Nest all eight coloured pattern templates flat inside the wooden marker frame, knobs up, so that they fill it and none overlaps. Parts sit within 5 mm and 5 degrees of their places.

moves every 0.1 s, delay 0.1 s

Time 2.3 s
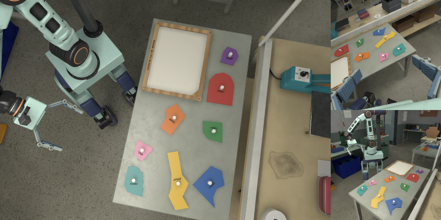C578 R413715275570564468457502410138e407614349

hold
R500501499
R500502496500500501500
R499505490500499503500
R500510483500499505500
R500514475500499507500
R502516467500498508500
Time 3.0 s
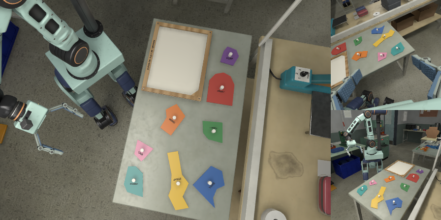C578 R413719269567568469458499409138e405614344

R506518460499498510500
R512520453498498511500
R519521446496498511500
R528521439494498511500
R540521435492499511500
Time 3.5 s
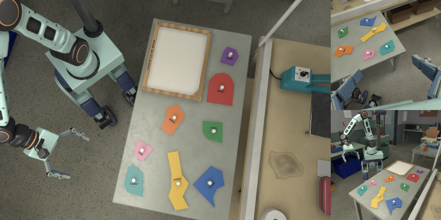C578 R419730243554578470464489407138e401618326

R553519433490500509500
R566517434489501507500
R579514437488503504500e517521457
R592510444488505501500e520524458
R598506453488507498500e525526460
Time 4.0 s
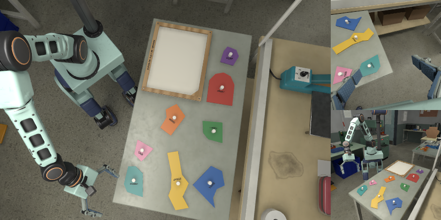C578 R449739211544579458467471410138e408626306

R603501463489509494500
R604499474491512491500e529533466
R600496484493515488500e532535469
R594495494495517486500e532537472
R583497503498518485500e532538476
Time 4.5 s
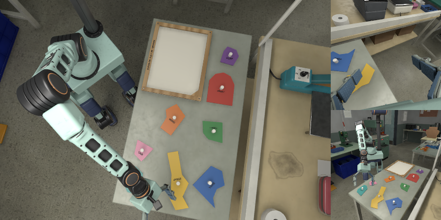C578 R503741192542566438447462424138e426642288

R571501511500519485500e534538482
R561504518502520485500e536538488
R551509523503520486500e536537493
R540513526505520488500e535535497
R529516527506519491500e532532501
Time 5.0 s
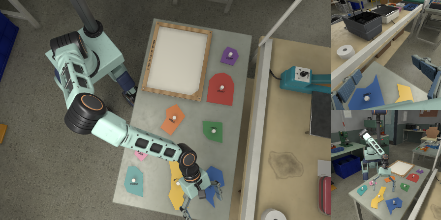C578 R541743199532557424416481450138e446662280

R520518529506518492500e529530503
R514519528506516494500e525527504
R509518526505514496500e521523505
R505517524505513497500e519520506
R502515521505511498500e515517505
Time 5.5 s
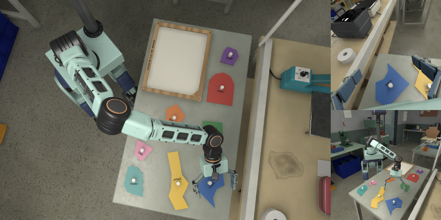C578 R552754215513563424402498482138e463680282

R500512516503508499500e511513504
R500508512502505500500e509508504
R500505507501503500500e505505502
hold
hold
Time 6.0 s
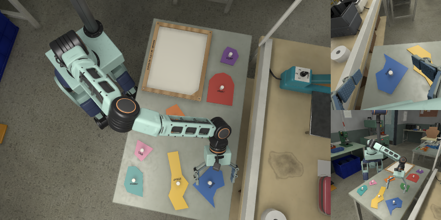C578 R552759222505566425400500494138e466684283

hold
R500501500501500500460
R500505500501500500460
R500512499500500500460
R500525499500500501460
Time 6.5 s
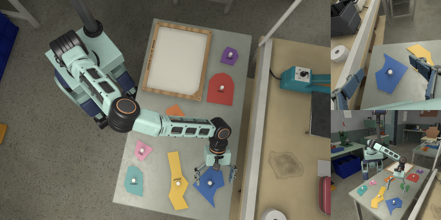C578 R552760222505567426400500494122e466684283

R500535500500500501460
R500532500500500500460
R500522500500500499460
R500511500500500500467
R500504501500499500500
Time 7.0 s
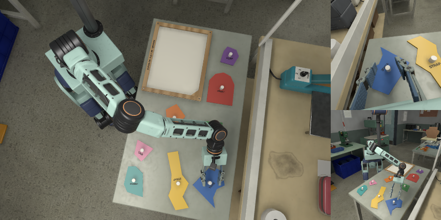C578 R552774222504567426400500494050e469693284

R500500501
hold
hold
R501501498
R500502496
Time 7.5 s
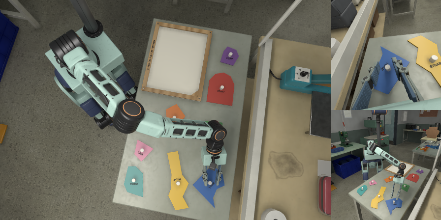C578 R552775222505567426400500493039e469693284

R500505496499500501500
R500508496
R500514497
R500519498
R500518499
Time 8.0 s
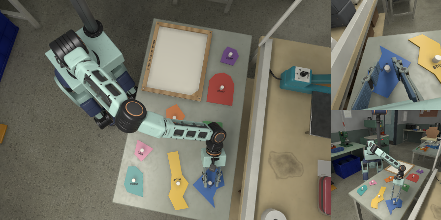C578 R552780220504566425400499494039e470696284

R500512500
R500506501
hold
R500500500
R500500500500500500461
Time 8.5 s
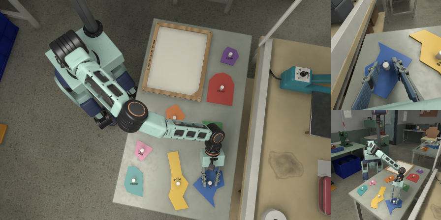C578 R552784220504566425400499493039e471700285

hold
R500500500
hold
hold
hold
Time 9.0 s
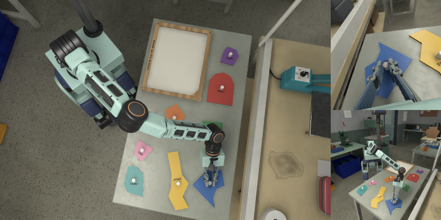C578 R552785220504566425400499493017e471700285

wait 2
R500494500
R500487502500499500500
R500479508500496500500
R499475515500491500500
R499477522500486500500
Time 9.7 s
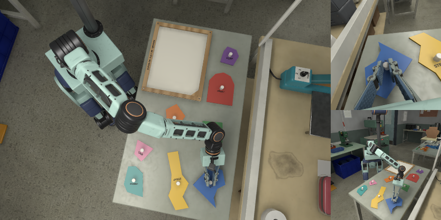C578 R552778222508566425401499489017e467691282

R499483527500483500500e474472487
R500491530500482500500
R500498530500481500500
R500500532500481500500
R499500532500481501500
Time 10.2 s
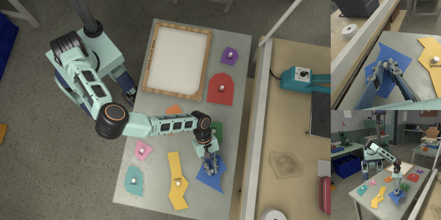C578 R552772238532566432410499456017e454679277

R499500531501481501500
R500501531501481500500
R500501531500481500500
R500500532500481500500
R499500531500481500500
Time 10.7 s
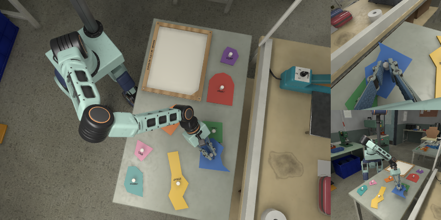C578 R552772256554566448431499427017e445673274

R499500531500480500500e482497493
R500500531501480500500
R500500532501481500500
R500500532500481500500
R499500532500481500500
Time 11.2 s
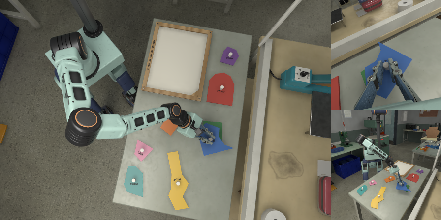C578 R551772272568567469459500409017e438671272

R499500532501481500500
R499500532500481500500
R499500532500481500500
R499500531500481500500
R499500532500480500500
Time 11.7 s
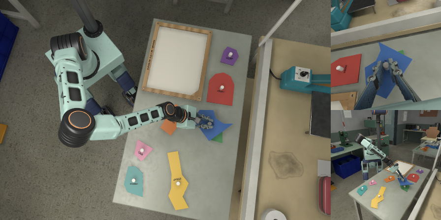C578 R551772292575567498498499400017e434670271

R499500532501480500500
R499500532501481500500
R499500532500481500500
R499500533500481500500
R499500533500481500500
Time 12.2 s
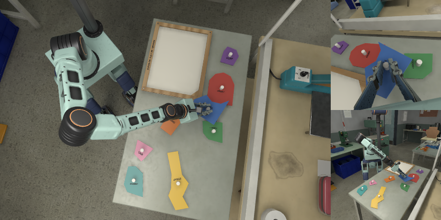C578 R550772308571566523531500405017e436669272

R499500532500481500500
R499500532500481500500
R498500532500481500500
R498499532500481500500
R498499532500481500500
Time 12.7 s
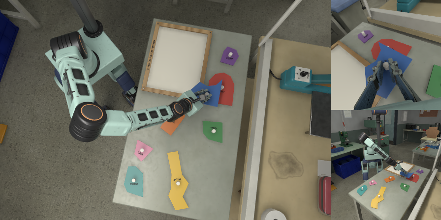C578 R549772327556566549566500425017e446668276

R499500533500481500500
R499500533500481500500
R498500533500481500500
R498500532500481500500e522509511
R498500532500481500500
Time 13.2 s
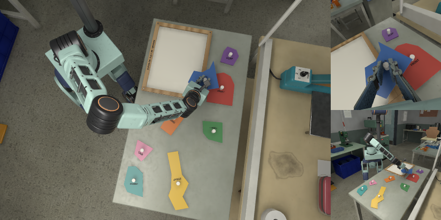C578 R548772345535567566589500454017e458671283

R498499532500481500500
R498499532500481500500
R498500532500481500500
R498500532500482500500
R498500533500482500500
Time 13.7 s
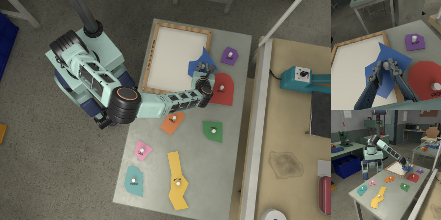C578 R547772361511567574599500485017e470675290

R497499532500481500500
R497499532500481500500
R498500532500481500500
R498500532501481499500
R497501531501481500500
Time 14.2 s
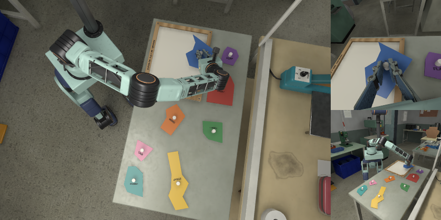C578 R545772380481567572597501525017e487683309

R497501531500482500500
R498503532500482499500
R498508530500483500500
R498514524500485500500
R499514516500490500500
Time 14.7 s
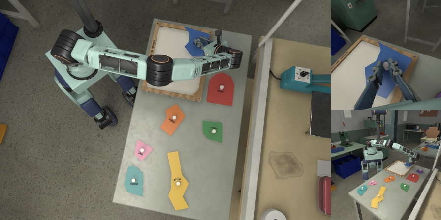C578 R544774396457566561582501557017e497696331

R499511508500495499500
R500506502
hold
R500500500
hold
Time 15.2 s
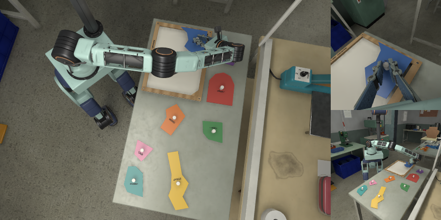C578 R544779399453567558578500562017e498699335

hold
R502501498500500501500
R503502496
R502503496
R501502496499499500500
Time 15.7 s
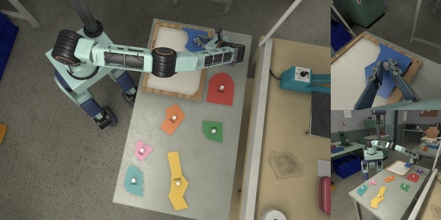C578 R544779398453566558578501562017e498700336

R501503498
R501505500
R500506500
R500505500
R500505500
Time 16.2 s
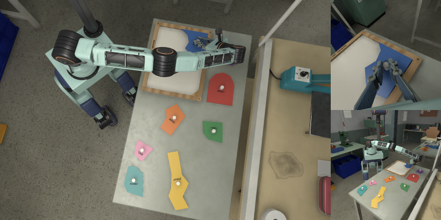C578 R545781397452567557578502563017e499702337

R500505500
R501504500
R502503501
hold
hold
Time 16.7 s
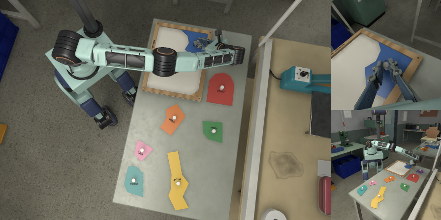C578 R545783398452567557578501563017e499705338

R500501500500500500511
hold
hold
hold
R500499501500500500511
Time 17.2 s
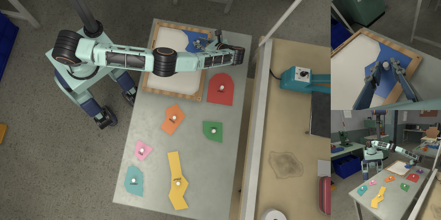C578 R545784398453567557578501563028e499705338

R500495500
R500488499
R502481496500502500500e498488489
R504478492500505500500
R507482482500510500500
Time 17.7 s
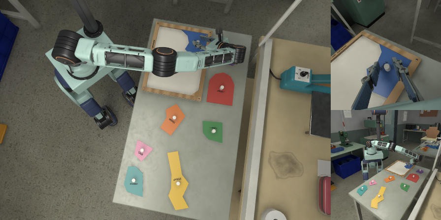C578 R546778397454567558579501561039e498699333

R511489474500515500500
R514495468499517500500
R514499467499518500500
R514501467500519500500
R515500466500519500500
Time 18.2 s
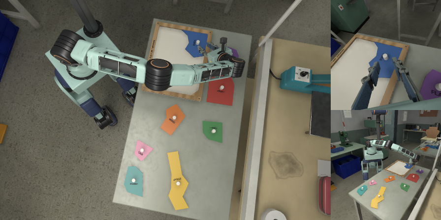C578 R552774382473568568594501535039e491690315

R515500465499519500500
R514500467499519499500e483491471
R514500467499518499500
R515500466499518500500
R515501466499519500500
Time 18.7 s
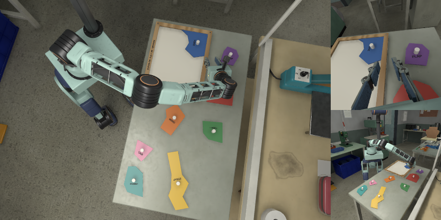C578 R559774365497569572600501504039e484686303

R514501465499519500500
R514500466500519500500
R514501467500518500500
R514502467499518500500
R513503469499517500500
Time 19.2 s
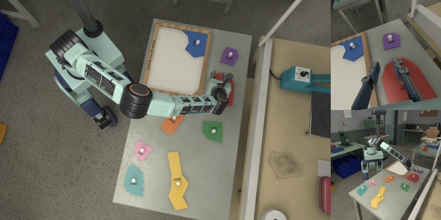C578 R567774347522570568595501468039e476681294

R509505478499513500500
R506505485499508500500
R503503493
R501501498500501500500
hold
